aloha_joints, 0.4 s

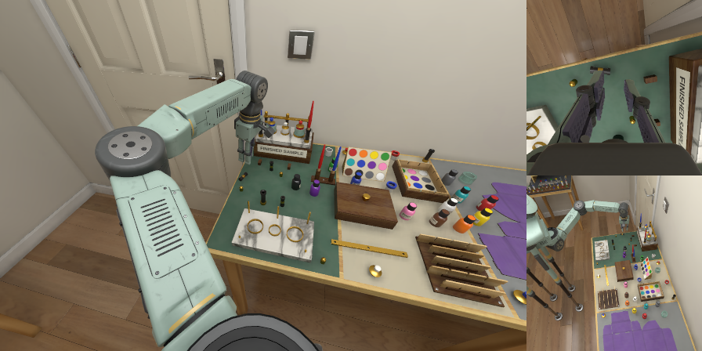R joints -35 105 93 76 81 91 81, 840 -22 92, 6 9 -99, 84 -54 0, 28. Torso joints 571. Base. Camera 239 -9 547, 73 -8 -68, -11 -99 0
[-0.604, 1.840, 1.629, 1.334, 1.406, 1.592, 1.421, 0.24, 0.571, 0.000, 0.000, 0.000]

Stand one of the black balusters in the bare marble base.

[-0.578, 1.857, 1.667, 1.309, 1.398, 1.621, 1.116, 0.24, 0.571, 0.000, 0.000, 0.000]
